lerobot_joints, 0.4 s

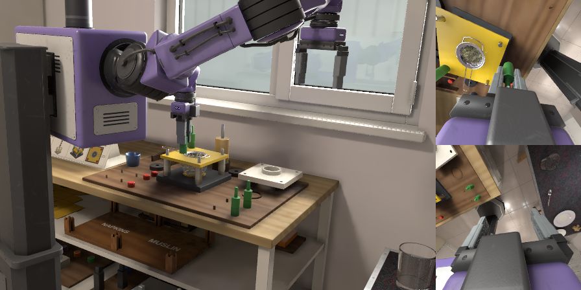R joints 161 65 35 99 -21 -124 66, 450 -400 419, 0 0 -100, 0 -100 0, 94. L joints 75 34 98 111 -63 -115 47, 431 67 185, 0 -1 -100, -92 -40 0, 23. Torso joints 822. Base. Camera -449 -992 515, 68 69 -24, 72 -69 4
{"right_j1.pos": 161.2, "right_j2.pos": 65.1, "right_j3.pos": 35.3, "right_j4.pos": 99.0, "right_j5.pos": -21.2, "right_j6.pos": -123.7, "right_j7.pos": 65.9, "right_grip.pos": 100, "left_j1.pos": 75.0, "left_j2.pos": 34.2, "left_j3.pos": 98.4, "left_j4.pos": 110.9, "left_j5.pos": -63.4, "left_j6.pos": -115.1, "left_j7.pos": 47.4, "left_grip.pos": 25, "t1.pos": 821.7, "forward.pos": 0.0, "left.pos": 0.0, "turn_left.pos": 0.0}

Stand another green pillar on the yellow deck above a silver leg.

{"right_j1.pos": 161.1, "right_j2.pos": 65.2, "right_j3.pos": 35.3, "right_j4.pos": 99.0, "right_j5.pos": -21.4, "right_j6.pos": -123.6, "right_j7.pos": 65.8, "right_grip.pos": 100, "left_j1.pos": 77.6, "left_j2.pos": 49.9, "left_j3.pos": 100.5, "left_j4.pos": 115.5, "left_j5.pos": -58.3, "left_j6.pos": -115.8, "left_j7.pos": 48.9, "left_grip.pos": 0, "t1.pos": 822.1, "forward.pos": 0.0, "left.pos": 0.0, "turn_left.pos": 0.0}
